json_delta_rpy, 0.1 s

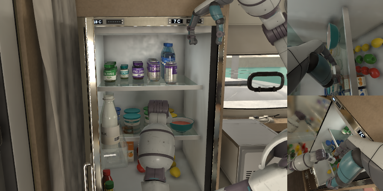R 412 67 492, 0 0 -100, 100 0 0, 84, tips 22 6 153, 30 111 155, 6 110 154. L 737 -33 53, 75 -12 -64, 11 99 -6, 16, tips 22 -33 153, 23 -82 154, 9 -56 79. Camera -65 923 498, 66 -72 -22, -74 -67 -1

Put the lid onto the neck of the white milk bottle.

{"right": {"position": {"x": 0.0, "y": 0.1, "z": 0.0}}, "left": {"position": {"x": -17.1, "y": 12.2, "z": 0.5}, "rotation": {"roll": -4.0, "pitch": 0.9, "yaw": 1.3}, "grip": 0.00}}
